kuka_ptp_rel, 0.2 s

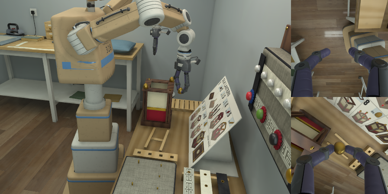R joints 121 21 -124 88 -68 28 -137, 442 -238 240, 1 0 -100, 36 -93 0, 18, tips 0 -17 145, 0 17 146. L joints 134 30 -123 113 -68 31 -113, 360 248 284, -1 1 -100, -19 -98 -1, 37, tips 0 27 146, 0 -26 146. Torso joints 598. Base. Camera 227 -1212 668, 5 90 -43, 100 -4 3

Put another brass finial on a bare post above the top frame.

R: PTP_REL {A1 3.05, A2 -2.08, A3 2.46, A4 5.71, A5 0.82, A6 0.88, A7 -6.25}
R: GRIP(3.0)
L: PTP_REL {A1 -0.06, A2 -0.06, A3 -0.02, A4 -0.10, A5 0.02, A6 0.00, A7 -0.04}
L: GRIP(37.0)
